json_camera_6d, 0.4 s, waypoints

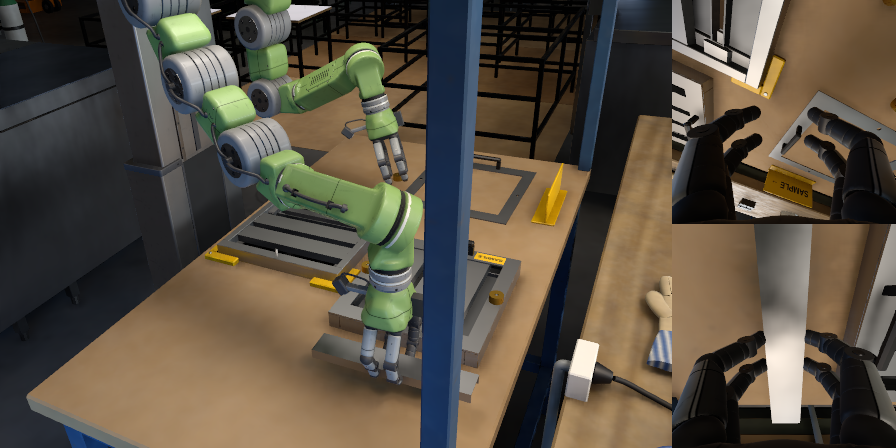R 85 210 949, 6 87 49, 43 -47 77, 37, tips 18 -25 146, 18 28 146, -18 28 146, -18 -26 146. L 137 -115 1425, 31 91 29, 10 -33 94, 51, tips 18 33 146, 18 -34 146, -18 -34 146, -18 33 146. Base. Camera 709, -5 -87 -49
{"right": {"position": [0.085, 0.210, 0.949], "rotation": [-0.900, -0.167, 0.402, 0.432, -0.468, 0.771], "gripper": 0.037, "thumb": [0.018, -0.025, 0.146], "index": [0.018, 0.028, 0.146], "middle": [-0.018, 0.028, 0.146], "ring": [-0.018, -0.026, 0.146]}, "left": {"position": [0.137, -0.115, 1.425], "rotation": [-0.946, 0.259, 0.196, 0.103, -0.333, 0.937], "gripper": 0.051, "thumb": [0.018, 0.033, 0.146], "index": [0.018, -0.034, 0.146], "middle": [-0.018, -0.034, 0.146], "ring": [-0.018, 0.033, 0.146]}, "base": [0.000, 0.000, 0.000]}

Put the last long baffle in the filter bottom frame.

{"right": {"position": [0.065, 0.137, 1.001], "rotation": [-0.901, -0.175, 0.398, 0.431, -0.470, 0.770], "gripper": 0.023, "thumb": [0.018, 0.003, 0.134], "index": [0.018, -0.013, 0.127], "middle": [-0.018, -0.014, 0.127], "ring": [-0.018, 0.013, 0.128]}, "left": {"position": [0.137, -0.116, 1.425], "rotation": [-0.946, 0.260, 0.195, 0.103, -0.331, 0.938], "gripper": 0.052, "thumb": [0.018, 0.033, 0.146], "index": [0.018, -0.035, 0.146], "middle": [-0.018, -0.034, 0.146], "ring": [-0.018, 0.033, 0.146]}, "base": [0.000, 0.000, 0.000]}
